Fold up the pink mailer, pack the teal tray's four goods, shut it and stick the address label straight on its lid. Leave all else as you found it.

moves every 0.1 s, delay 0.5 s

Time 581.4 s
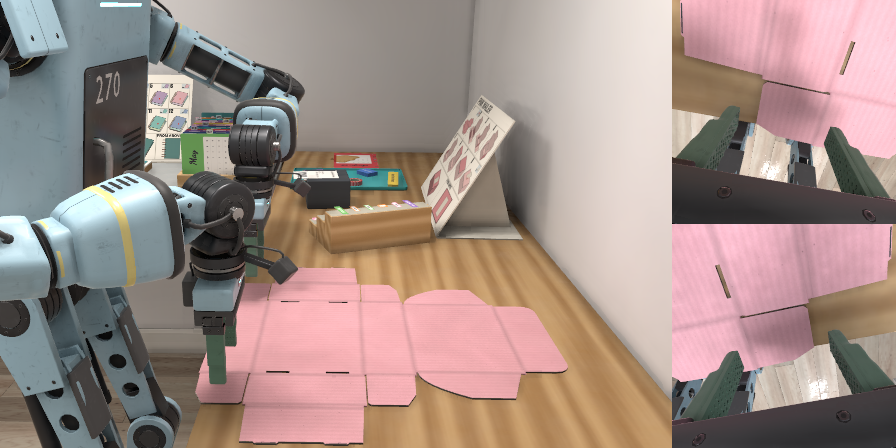C518 R464619446500600505499505400080e402563398 L465619529500600496498496400080e469552608

hold
hold
R500502502 L500501498
R500500504 L500500497
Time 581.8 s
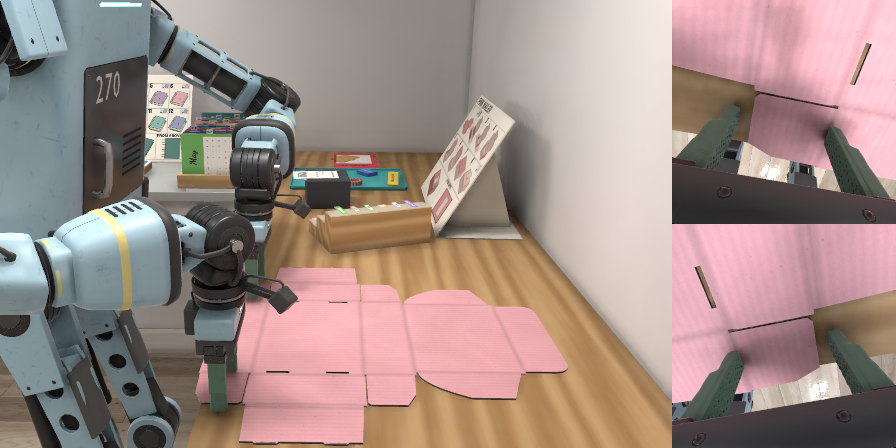C518 R464626447500600504498504400080e401565400 L465626528500600496498496400080e467556606

R500500507 L500500495
R500500508 L501500493
R500500508 L501500493
R500500507 L500499493
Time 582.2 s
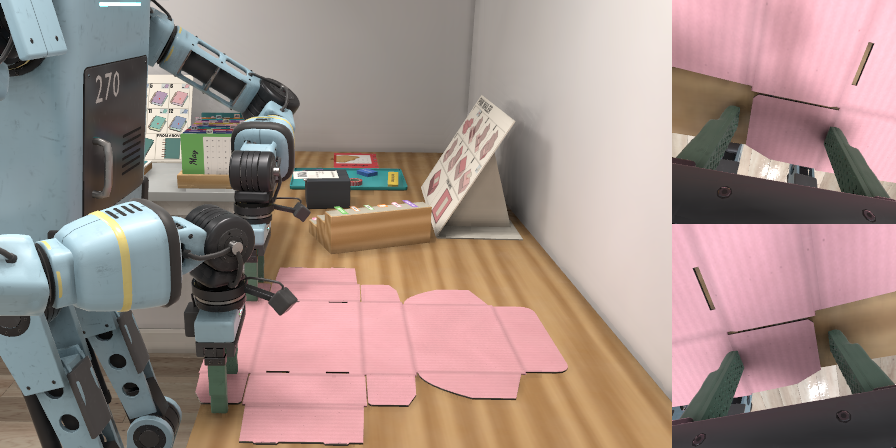C518 R464626447500600504498504400080e401566400 L465626528500600496498496400079e467556606

R500496505 L500496495
R500491505501500500500 L500491496
R500486506 L501485494e505492498
R500483508 L500482492e506491496
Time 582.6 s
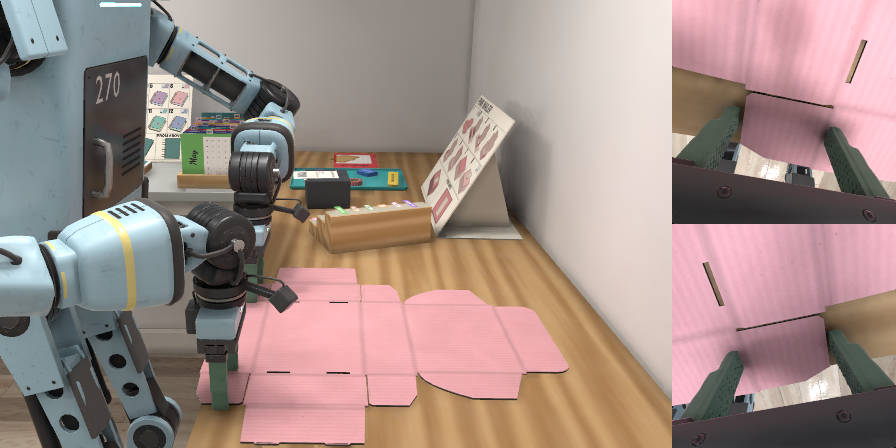C518 R464626449500600504498504400081e402567401 L465626526500600496498496400080e467556604

R500482511 L499481489e506492494
R500484511 L499484489
R500497502 L499496498
R500511492 L499510508
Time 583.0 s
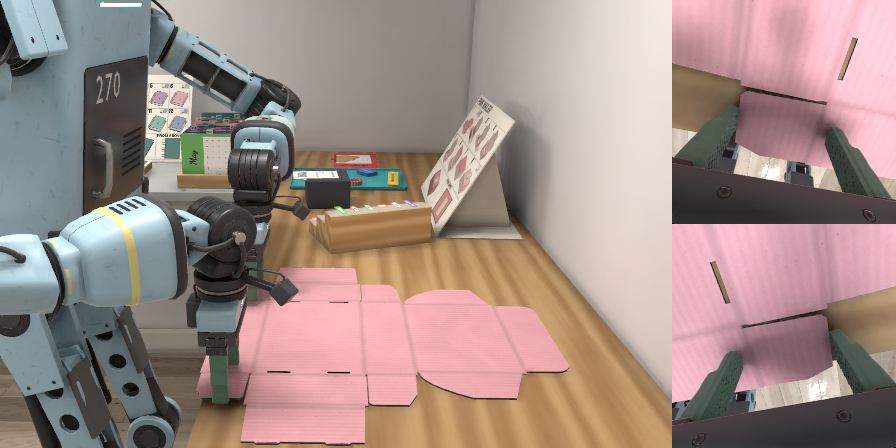C518 R464623450500600503498503400082e403566401 L465623525500600497498497400082e468555603

R499521490 L500521510
R500522493 L500522507
R500514501 L500514500
R500503506 L500504494
